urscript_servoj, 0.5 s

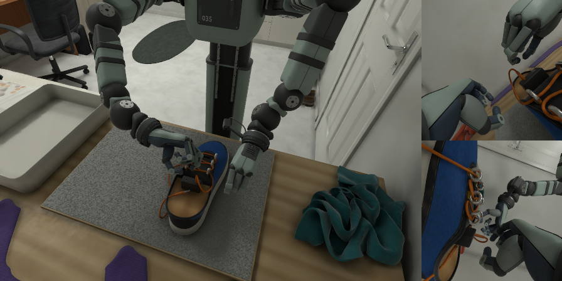R joints 86 12 54 58 -28 -26 -137, 637 88 146, 67 56 -48, -49 83 28, 7, tips 14 25 90, 15 53 91, 6 36 62, -8 34 55. L joints 115 18 9 101 -22 50 -30, 632 181 115, 54 -17 -83, -84 0 -54, 7, tips 15 -25 91, 15 -54 92, 5 -36 62, -8 -34 55. Torso joints 741. Base. Camera 939 224 582, -68 -19 -71, -30 95 3
servoj([1.5048, 0.2164, 0.9426, 1.0191, -0.4849, -0.4462, -2.3994]) # right
rq_move(233) # right
set_thumb([0.014, 0.025, 0.090]) # right
set_index([0.015, 0.053, 0.091]) # right
set_middle([0.006, 0.036, 0.062]) # right
set_ring([-0.008, 0.034, 0.055]) # right
servoj([2.0006, 0.3192, 0.1617, 1.7610, -0.3774, 0.8660, -0.5323]) # left
rq_move(232) # left
set_thumb([0.015, -0.025, 0.091]) # left
set_index([0.015, -0.054, 0.092]) # left
set_middle([0.005, -0.036, 0.062]) # left
set_ring([-0.008, -0.034, 0.055]) # left
set_torso([0.741])
set_base([0.000, 0.000, 0.0000])

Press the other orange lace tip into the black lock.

servoj([1.5472, 0.2507, 1.0414, 1.1000, -0.2678, -0.3254, -2.0057]) # right
rq_move(232) # right
rq_move(233) # left
set_base([0.000, 0.000, -0.0002])
